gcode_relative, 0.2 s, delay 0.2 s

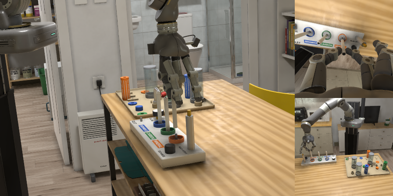R 677 -239 185, 4 -5 -100, 60 -80 6, 7, tips 0 -17 176, 30 94 176, 0 13 178, -30 95 176. Base. Camera 951 -1618 534, -24 94 -25, 97 23 -7

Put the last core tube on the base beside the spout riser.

G91 G1 X-0.6 Y0.6 Z-11.3 A-0.3 B-0.3 C0.0 S0.0
